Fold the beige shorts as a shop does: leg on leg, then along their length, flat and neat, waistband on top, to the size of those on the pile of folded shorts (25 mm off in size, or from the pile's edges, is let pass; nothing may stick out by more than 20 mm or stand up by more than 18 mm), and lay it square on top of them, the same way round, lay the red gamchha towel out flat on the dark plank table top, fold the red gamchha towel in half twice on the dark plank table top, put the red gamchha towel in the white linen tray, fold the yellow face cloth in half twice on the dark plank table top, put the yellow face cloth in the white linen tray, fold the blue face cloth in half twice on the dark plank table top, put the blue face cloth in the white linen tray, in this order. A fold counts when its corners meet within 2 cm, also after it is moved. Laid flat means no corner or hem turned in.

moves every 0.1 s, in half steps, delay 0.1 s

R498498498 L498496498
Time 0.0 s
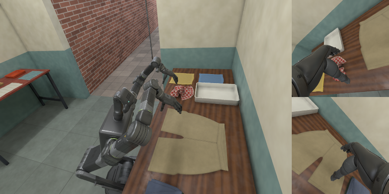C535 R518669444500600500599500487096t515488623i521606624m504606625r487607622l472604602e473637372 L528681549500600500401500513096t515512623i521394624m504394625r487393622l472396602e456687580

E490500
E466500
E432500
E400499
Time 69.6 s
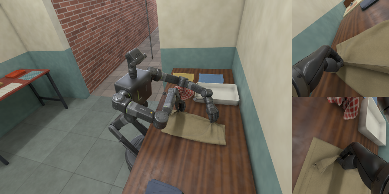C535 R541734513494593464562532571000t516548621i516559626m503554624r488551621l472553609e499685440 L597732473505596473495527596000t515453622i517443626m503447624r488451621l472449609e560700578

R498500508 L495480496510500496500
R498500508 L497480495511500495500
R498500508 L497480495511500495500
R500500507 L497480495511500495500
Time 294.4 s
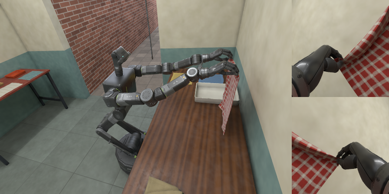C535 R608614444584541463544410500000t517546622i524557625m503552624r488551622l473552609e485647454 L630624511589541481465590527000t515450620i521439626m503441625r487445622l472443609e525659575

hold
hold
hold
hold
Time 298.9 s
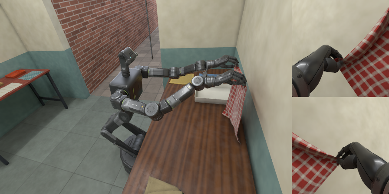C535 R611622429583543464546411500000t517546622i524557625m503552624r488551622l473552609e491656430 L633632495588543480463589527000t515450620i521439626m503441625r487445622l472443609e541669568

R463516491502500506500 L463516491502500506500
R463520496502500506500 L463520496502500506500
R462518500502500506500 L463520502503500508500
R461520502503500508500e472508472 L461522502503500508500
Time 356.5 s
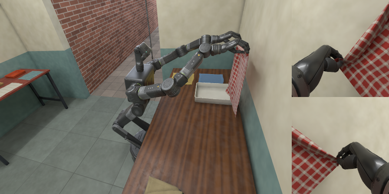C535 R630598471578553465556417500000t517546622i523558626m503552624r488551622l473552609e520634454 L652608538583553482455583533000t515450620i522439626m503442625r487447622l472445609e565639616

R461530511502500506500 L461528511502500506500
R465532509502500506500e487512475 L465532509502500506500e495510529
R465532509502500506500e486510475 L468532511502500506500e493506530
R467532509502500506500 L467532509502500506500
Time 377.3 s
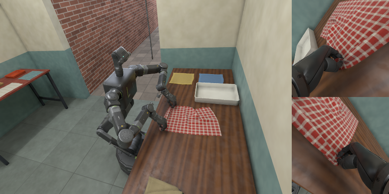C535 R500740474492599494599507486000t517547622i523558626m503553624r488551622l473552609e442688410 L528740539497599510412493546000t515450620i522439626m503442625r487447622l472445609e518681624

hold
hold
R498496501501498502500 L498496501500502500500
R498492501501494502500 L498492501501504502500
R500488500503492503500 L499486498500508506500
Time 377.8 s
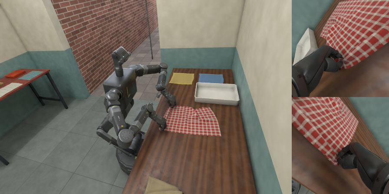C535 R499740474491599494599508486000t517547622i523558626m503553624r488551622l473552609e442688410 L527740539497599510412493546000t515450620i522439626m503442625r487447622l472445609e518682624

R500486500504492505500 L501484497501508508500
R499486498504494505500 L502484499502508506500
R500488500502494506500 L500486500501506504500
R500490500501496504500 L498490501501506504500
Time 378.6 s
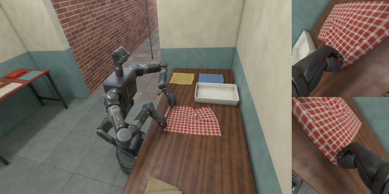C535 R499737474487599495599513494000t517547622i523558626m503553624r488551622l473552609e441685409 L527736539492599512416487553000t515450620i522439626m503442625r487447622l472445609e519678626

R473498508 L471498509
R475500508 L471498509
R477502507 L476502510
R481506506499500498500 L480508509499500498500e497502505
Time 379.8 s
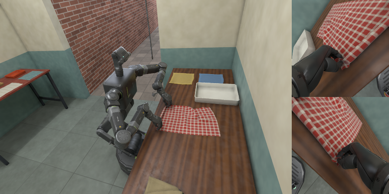C535 R491739477490599495599510494000t517547622i523558626m503553624r488551622l473552609e438688408 L518739542495599511416490553000t515450620i522439626m503442625r487447622l472445609e517681627

B490500500
B475500499
B460500498
B453500498
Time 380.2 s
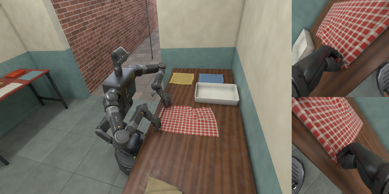C535 R485740478489599495599511494000t517547622i523558626m503553624r488551622l473552609e433688410 L512740543494599511416489553000t515450620i522439626m503442625r487447622l472445609e513681629

B453500498
B463500498
B479500499
hold
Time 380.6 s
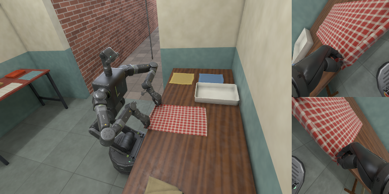C535 R465739484490599494599509493000t517547622i523558626m503553624r488551622l473552609e414688415 L492739549496599510416491554000t515450620i522439626m503442625r487447622l472445609e495681634

hold
hold
hold
hold
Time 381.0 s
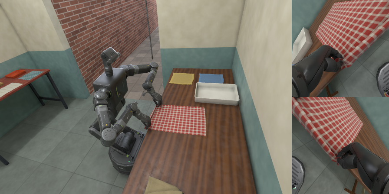C535 R467740484489599495599510493000t517547622i523558626m503553624r488551622l473552609e413688416 L495740549495599511416490554000t515450620i522439626m503442625r487447622l472445609e494681634

hold
hold
hold
hold
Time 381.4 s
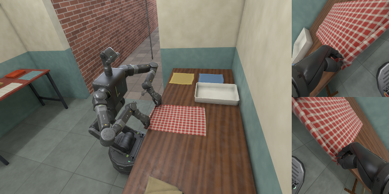C535 R466739484490599495599510493000t517547622i523558626m503553624r488551622l473552609e413688416 L494739549495599511416490553000t515450620i522439626m503442625r487447622l472445609e494681634

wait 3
R498498501t502521489i497483493m501494498l500501500 L498498501t504483491i498520493m501508497r500499500l500499500
Rt500508496i497490496m501498499r500503500l500504500 Lt502497498i499512496m501504498r500497500l500497500
R496498501t498491502i498499499m501505501r500508500l500507500 L496498501t501513504i499503499m501499500r500493500l500494500
Rt498491502i498497499m500503501r500505500l500505500 Lt500513504i499503499m500501500r500496500l500496500
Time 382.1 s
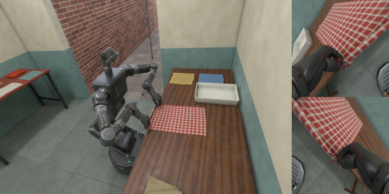C535 R466739484490599495599510493000t517547622i523559626m504553624r488551622l473554609e413688416 L494739549495599511416490553000t515450620i522440626m504442625r487446621l472444609e494681634

R496498501t498484502i499503499m500509501r500508500l499508500 L496498501t501520504i499497499m500495500r500493500l500493500
R496498501t499488501i500506500m500508500r500507500l500507500 Li499495500r500494500l500494500
Rt500493500m500506500l500506500 Lt500506500i500495500
Rt500498500m500502500 L498498501i500498500
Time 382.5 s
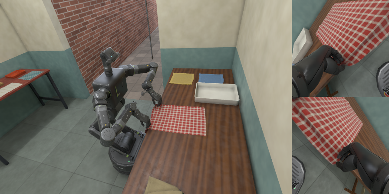C535 R466739484490599495599510493014t515532624i521561625m504562625r488561622l472563609e413688416 L493739549495599511416490554016t515470625i521439625m504438625r487438621l472436609e494681634

hold
Rt500499500i500502500m500501500r500502500l500502500 Li500499500m500498500r500499500l500499500
Rt500497500i500504500m500503500r500504500l500504500 Lt500503500i500497500m500496500r500497500l500496500
Ri500503500l500503500 Li500497500
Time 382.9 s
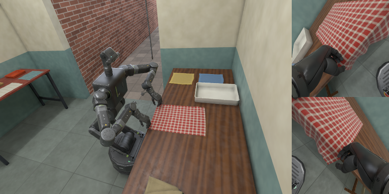C535 R466739484490599495599510493019t515530624i521564625m504564625r488564622l472566609e413688416 L493739549495599511416490553018t515470624i521436625m504437625r487436622l472434609e494681634

hold
Rt500499500i500501500m500502500r500501500l500501500 Li500499500r500499500
R500496500t500496500i500504500m500504500r500504500l500504500 L498496501t500504500i500496500m500496500r500496500l500496500
R500494500t500498500i500502500m500502500r500501500l500502500 L501494502t500501500i500499500m500499500r500499500l500499500
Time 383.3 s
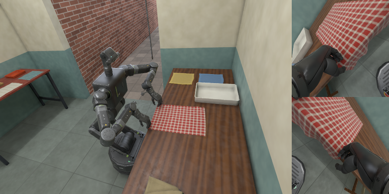C535 R466739484490599495599510493025t515527624i521567625m504567625r488567622l472569609e413688416 L493739549495599511416490553024t515473624i521434625m504433625r487433622l472431609e494681634

R500488500t501494500i500506500m500506500r500506500l500506500 L501488502t500506500i500494500m500494500r500494500l501494500
R500484500t501498500i500501500m500501500r500501500l500501500 L502484499t500502500i500499500m500499500r500499500l501499500
R504478499t500494500i500506500m500506500r500506500l500506500 L502478499t500506500i500494500m500494500r500494500l500494500
R506472500t500498500i500501500m500501500r500501500l500501500 L504472499t500501500i500499500m500499500r500499500l500499500
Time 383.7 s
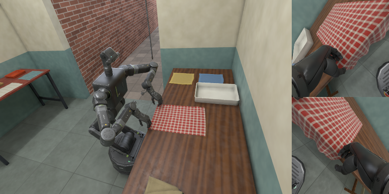C535 R466738484490599495599510493035t515522624i521572625m504572625r487572622l472574609e413688416 L493737549495599511416490553033t515477624i521429625m504429625r487428622l473426609e494680634

R508460499t500494500i500506500m500506500r500506500l500506500 L508462499t500506500i500494500m500494500r500494500l500494500
R511450501t500499500i500501500m500501500r500501500l500501500 L513450500t500501500i500499500m500499500r500499500l500499500
R516442499t500494500i500506500m500506500r500506500l500506500 L516444499t500506500i500494500m500494500r500494500l500495500
R521444500t500499500i500501500m500501500r500501500l500503500 L521442500t500501500i500499500m500499500r500499500l500499500
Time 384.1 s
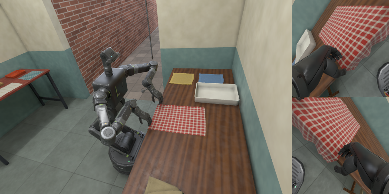C535 R468731484490599495599510493044t515518624i521576625m504576625r487577622l472579609e415685416 L495731549495599511416490554042t515482624i521424625m504424625r487424622l472421609e495677635

R525452498t500494500i500506500m500506500r500506500l500506500 L523452499t500506500i500494500m500495500r500494500l500494500
R525466500t500499500i500501500m500501500r500501500l500501500 L525466498t500501500i500499500m500499500r500499500l500499500
R527476500t500494500i500506500m500505500r500506500l500504500 L526478496t500506500i500495500m500495500r500495500l500495500e502482499
R531482498500502500500t500499500i499500500m501500500r500501500l501500500 L528482495498498501500t500501500i500499500m500499500r501500500l500498500e502484499
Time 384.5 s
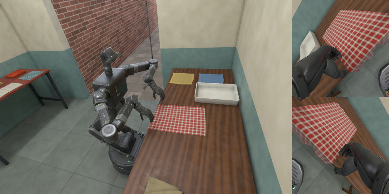C535 R472722484490599495599510493052t515514624i521581625m504581625r487581622l472584610e420681416 L500721548495599511416490554050t515486624i521420625m504420625r487419622l472417609e495672635

R537482496502504499500t500494500i500505500m500505500r500505500l500505500e518488505 L530482495498496501500t500506500i500495500m500495500r500495500l500495500
R539484496t500499500i500501500m500501500r500500499l500501500 L532484494498496501500t500501500i500499500m500499500r500499500
R542484495503504497500t500494500i500506500m500506500r500505500l500502500 L535484493497496499500t500506500i500495500m500494500r500494500l500496499
R545486496503506497500t500499500i500501500m500501500r500501500 L535486493496494499500t501501500i500499500m500499500r500499500l500499499
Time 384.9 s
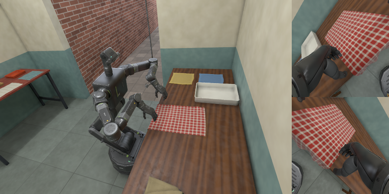C535 R479718483489599496599510491060t515509624i521584625m504584625r487585622l472588609e423678417 L506718547494599510415490552058t514490624i521416625m504416625r488416622l472411609e496669635

R549488497503506497500t500494500i500505500m500505500r500506500l500505499 L537488492496494499500t501506500i500494500m500495500r500494500l500497499
R551488496503506497500t500499500i500501500m500501500r500501500l500501500 L541488491496492499500t500501500i500499500m500499500r500499500l500499500
R555490495503508497500t500495500i500504500m500505500r500505500l500504498 L543490490496492499500t500505500i500495500m500495500r500495500l500494498
R559490493503508497500t500499500i500501500m500501500r500501500l500501499 L545490490496492501500t500501500i500499500m500499500r500499500l500498499
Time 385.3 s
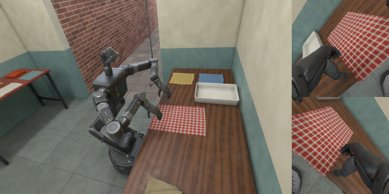C535 R489716482491600498599509488069t515505624i521589625m504588625r487589622l473590609e427678419 L514716546494600507413491549067t515494624i521412625m504412625r488411622l472410609e496669634

R561492493503508497500t500497500i500503500m500503500r500503500l500504499 L547492489496492501500t500504500i500497500m500496500r500497500l500497499
R565492493505508496500e529494518 L551494488496490499500i500498500l500498499
R557496494503508497500 L545496490496490499500
R547496495503506497500 L535496491496492499500
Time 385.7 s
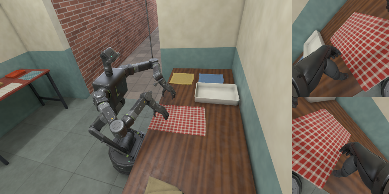C535 R502715481492600501598508483074t515502624i521591625m504591625r487592622l472594607e433678423 L523715543493600504410492544074t515498624i521409626m504408625r488408622l472407608e497669631

R527498498502504499500 L520498496
hold
hold
hold
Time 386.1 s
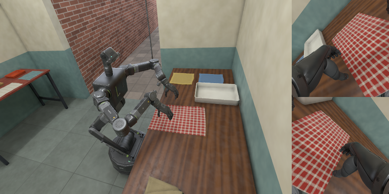C535 R509715480493600503598508480075t515502624i521592625m504592625r487592622l472594607e436678425 L528715542493600502409493541075t515498624i521408626m504408625r488408622l473409609e498669630

B501500500
B508500500
B518500500
B530501500
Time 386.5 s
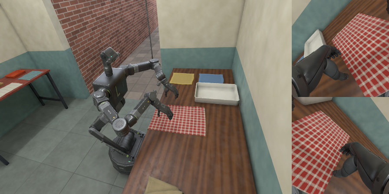C535 R509714480493600503598507480075t515502624i521592625m504592625r487592622l473594607e437678424 L529715542493600502409493541075t515498624i521408626m504408625r488408622l473409609e499670630

B540501500
R508502498500500500500 B549501500
B554502500
L499498498 B557502501
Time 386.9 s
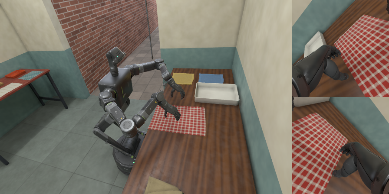C535 R525715475493600503598507480075t515502624i521592625m504592625r487592622l473594607e452678420 L544715537493600502409493541075t515498624i521408626m504408625r488408622l473409609e514670625

B558502501
B555501500
B550501500
B543501500
